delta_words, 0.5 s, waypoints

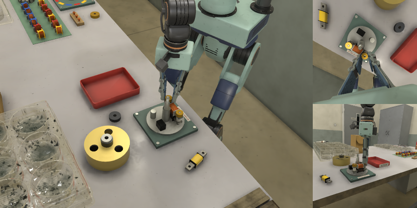R 75 663 705, -1 100 1, -98 -1 19, 22. Base. Camera 755, 4 71 70, 100 -5 0

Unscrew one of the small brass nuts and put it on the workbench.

R left 1 up 23 away 4 cw 17 close 9 B500500500
